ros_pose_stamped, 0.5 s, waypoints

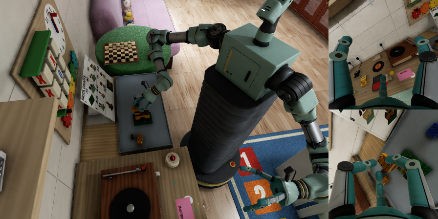R 481 -357 170, 67 -27 -69, -63 29 -72, 32, tips 0 -26 141, 23 0 143, -23 1 143. L 449 379 449, 84 -53 -7, -53 -85 3, 142, tips 0 82 147, 71 -41 147, -71 -41 147. Base. Camera 802 335 1138, -36 -47 -80, -82 57 3
right_pose: {position: {x: 0.4811, y: -0.3575, z: 0.1704}, orientation: {x: -0.502, y: 0.771, z: -0.322, w: 0.224}}
right_gripper: {position: 0.0322}
right_thumb: {thumb_x: 0.0000, thumb_y: -0.0256, thumb_z: 0.1408}
right_index: {index_x: 0.0233, index_y: 0.0002, index_z: 0.1432}
right_middle: {middle_x: -0.0235, middle_y: 0.0007, middle_z: 0.1434}
left_pose: {position: {x: 0.4487, y: 0.3787, z: 0.4493}, orientation: {x: 0.706, y: -0.193, z: 0.652, w: 0.198}}
left_gripper: {position: 0.1421}
left_thumb: {thumb_x: 0.0000, thumb_y: 0.0820, thumb_z: 0.1466}
left_index: {index_x: 0.0711, index_y: -0.0410, index_z: 0.1465}
left_middle: {middle_x: -0.0711, middle_y: -0.0410, middle_z: 0.1465}
base: {forward: 0.0000, left: 0.0000, turn_left: 0.000}

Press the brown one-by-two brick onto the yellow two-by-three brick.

right_pose: {position: {x: 0.5355, y: -0.3007, z: 0.1790}, orientation: {x: -0.487, y: 0.782, z: -0.299, w: 0.249}}
right_gripper: {position: 0.0490}
right_thumb: {thumb_x: 0.0000, thumb_y: -0.0323, thumb_z: 0.1464}
right_index: {index_x: 0.0286, index_y: 0.0152, index_z: 0.1464}
right_middle: {middle_x: -0.0285, middle_y: 0.0152, middle_z: 0.1461}
left_pose: {position: {x: 0.4486, y: 0.3785, z: 0.4494}, orientation: {x: 0.706, y: -0.193, z: 0.652, w: 0.198}}
base: {forward: 0.0001, left: 0.0001, turn_left: 0.000}
